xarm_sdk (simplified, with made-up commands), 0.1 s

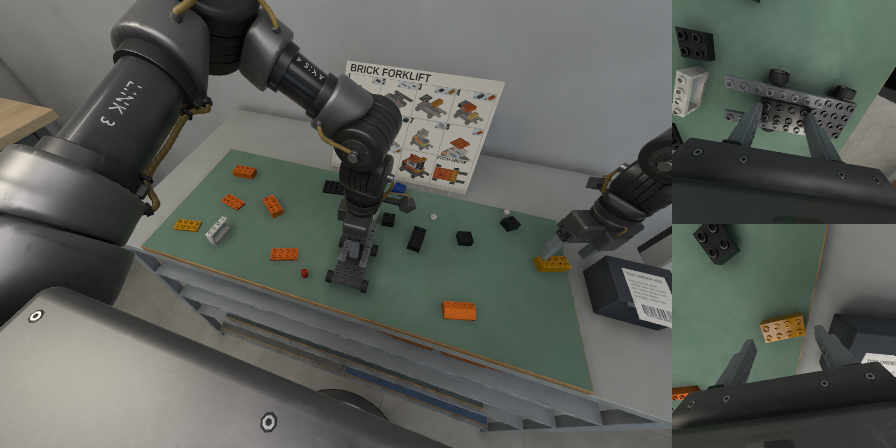R 590 -346 76, 0 0 -100, 34 -94 0, 78. L 470 94 76, 0 0 -100, -100 -3 0, 57. Base. Head 19 52. Camera 121 25 584, 59 20 -78, 33 -94 0
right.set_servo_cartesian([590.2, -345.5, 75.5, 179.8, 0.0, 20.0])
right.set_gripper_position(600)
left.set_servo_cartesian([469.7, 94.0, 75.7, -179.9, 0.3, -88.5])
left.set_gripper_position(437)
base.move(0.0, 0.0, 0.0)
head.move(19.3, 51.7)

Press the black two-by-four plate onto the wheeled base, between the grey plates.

right.set_servo_cartesian([590.3, -345.6, 75.3, 179.8, 0.0, 20.0])
left.set_servo_cartesian([468.9, 93.6, 72.5, -179.9, 0.2, -88.5])
left.set_gripper_position(360)
base.move(0.1, 0.0, 0.0)
